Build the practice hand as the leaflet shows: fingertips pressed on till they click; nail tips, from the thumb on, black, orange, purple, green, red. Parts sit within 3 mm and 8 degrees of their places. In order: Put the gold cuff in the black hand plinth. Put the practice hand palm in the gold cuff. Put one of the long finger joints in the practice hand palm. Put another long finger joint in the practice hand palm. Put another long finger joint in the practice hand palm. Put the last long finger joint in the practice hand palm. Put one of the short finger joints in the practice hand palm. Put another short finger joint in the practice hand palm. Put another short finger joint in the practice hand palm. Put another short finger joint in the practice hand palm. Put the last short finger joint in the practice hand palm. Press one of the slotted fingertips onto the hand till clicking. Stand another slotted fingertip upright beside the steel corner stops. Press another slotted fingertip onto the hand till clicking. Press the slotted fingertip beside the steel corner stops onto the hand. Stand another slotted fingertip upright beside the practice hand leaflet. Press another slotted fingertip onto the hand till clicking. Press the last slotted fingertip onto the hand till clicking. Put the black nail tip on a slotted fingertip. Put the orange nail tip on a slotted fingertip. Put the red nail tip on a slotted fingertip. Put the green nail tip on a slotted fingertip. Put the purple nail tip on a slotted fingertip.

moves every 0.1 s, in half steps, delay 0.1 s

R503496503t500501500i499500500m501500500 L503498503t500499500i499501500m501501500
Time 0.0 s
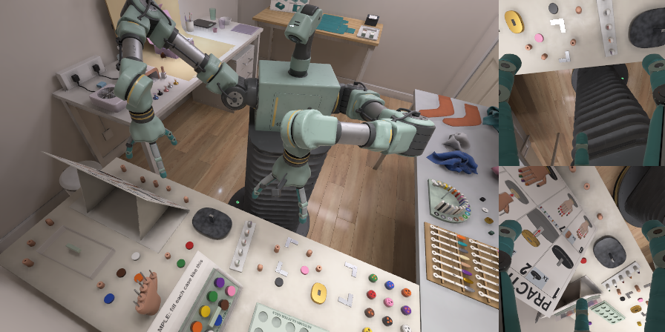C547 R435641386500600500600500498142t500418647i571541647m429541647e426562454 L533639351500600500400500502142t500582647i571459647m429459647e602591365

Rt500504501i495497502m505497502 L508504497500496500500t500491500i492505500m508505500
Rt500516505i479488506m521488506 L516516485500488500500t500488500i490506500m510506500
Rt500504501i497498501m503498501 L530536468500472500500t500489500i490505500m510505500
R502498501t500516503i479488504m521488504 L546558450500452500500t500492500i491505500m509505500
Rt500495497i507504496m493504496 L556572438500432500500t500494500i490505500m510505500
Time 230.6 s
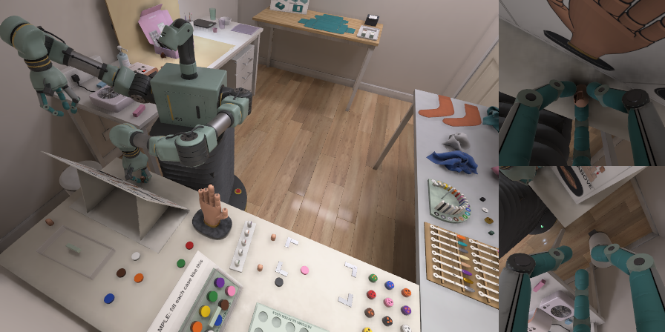C547 R351631428500600500400500501027t500478647i519510646m481511646e316598482 L400706416500600500418500443016t500515647i514492647m486492647e464636392

Lt500498499i496502498m503502498
Lt500495497i492505495m507504495
Lt500493496i490506494m509505494
L502494501
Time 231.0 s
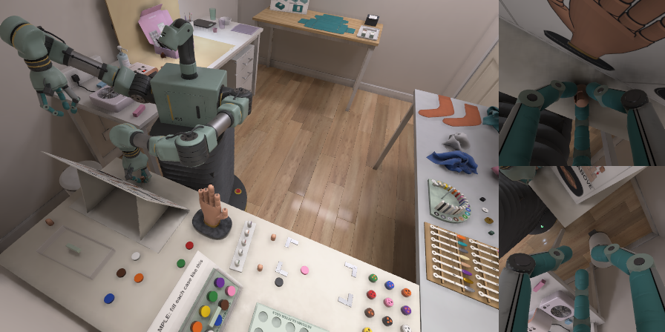C547 R351631428500600500400500501027t500478647i519510646m481511646e316598482 L400706416500600500418500443013t500514646i513493646m487493646e464636392

L504478498499498502500
L512458495499494502500
L534436482500480500500t500493497
L558420466500468500500
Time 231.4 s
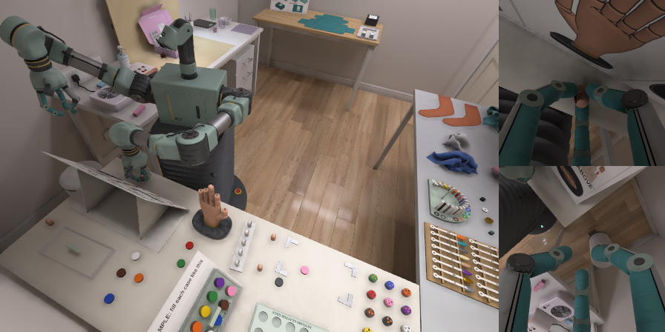C547 R351631428500600500400500501027t500478647i519510646m481511646e316598482 L400703415500600500419500442013t500514646i513493646m487493646e465634391

L582412451500454500500i490505495m510505495
L596412443500444500500
L605414440500434500500t500492496i490506495
L606414438500428500500
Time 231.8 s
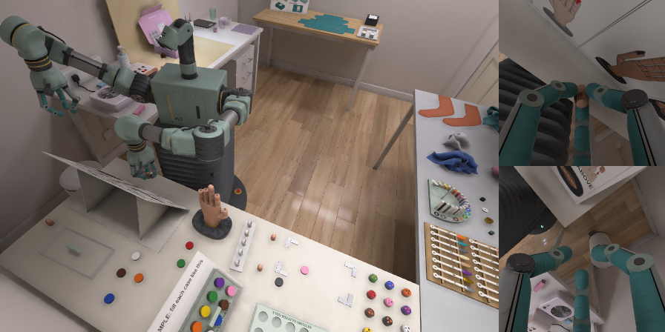C547 R351631428500600500400500501027t500478647i519510646m481511646e316598482 L413689408500600500436500423013t500514646i513493646m487493646e478626389

L606416438500422500500
L606416438500420500500
L607418437501416498500
L607416437501414498500
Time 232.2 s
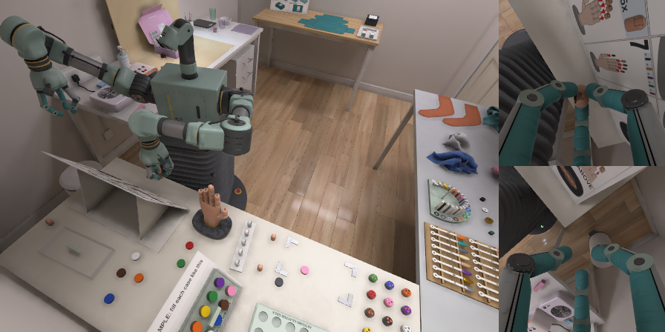C547 R351631428500600500400500501027t500478647i519510646m481511646e316598483 L430676397499600500475500403013t500514646i513493646m487492646e498618388

L607416437500412500500
L607416437500412500500
L607418437500414500500
L607418437500416500500
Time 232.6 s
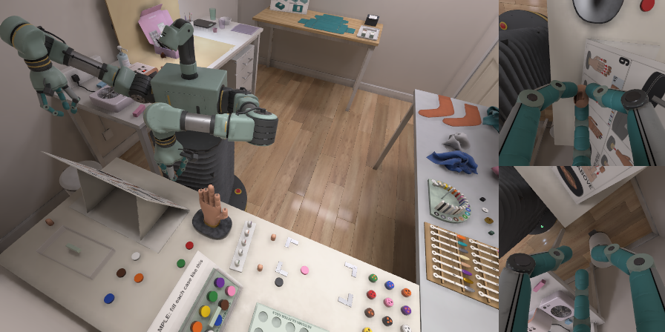C547 R351631428500600500400500501027t500478647i519510646m481511646e316598483 L448662386499600500525500403013t500514646i513493646m487492646e516612392

L607418437500420500500
L607418437500422500500
L609424435498428499500
L610430434500434497500
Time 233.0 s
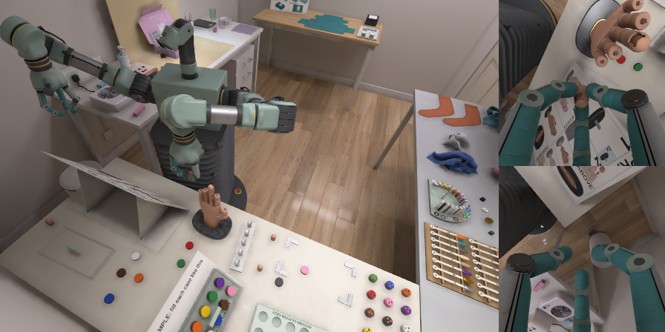C547 R351631428500600500400500501027t500478647i519510646m481511646e316598483 L465649376499600500565501424013t500514646i513493646m487492646e529606398

L606450438501444498500
L595470445500456500500
L569500459500468500500
L544518477498478499500
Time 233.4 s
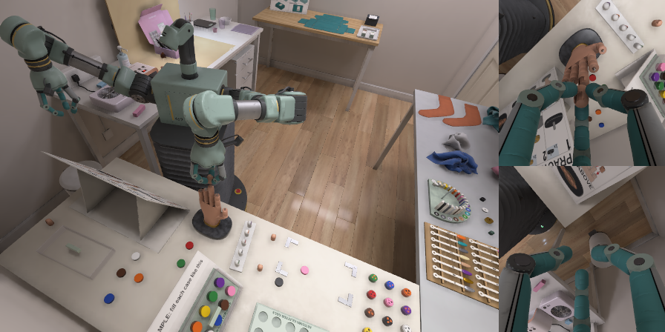C547 R351631428500600500400500501027t500478647i519510646m481511646e316598483 L482642366499600500585501448013t500514646i513493646m487492646e537602404

L522520490
hold
L502504501
hold
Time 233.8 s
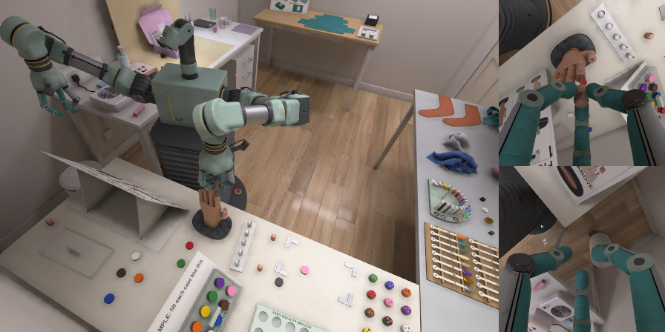C547 R351631428500600501400500501027t500478647i519510646m481511646e316598483 L485645363500600500589500454013t500514646i513493646m487492646e540604404

hold
hold
L499506502500504500500t500488494i484509490m515508491
L497516503500508500500t500485492i480512487m520510488
L497526503m520511488
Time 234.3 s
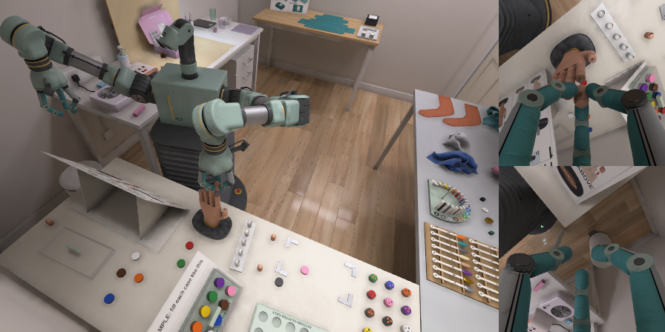C547 R351631428500600500400500501027t500478647i519510646m481511646e316598483 L485646363500600500588500453012t500513646i513493646m487493646e540604404

L500530503t500485492i480512487
L500528503i479511487
L502526501
L502520501
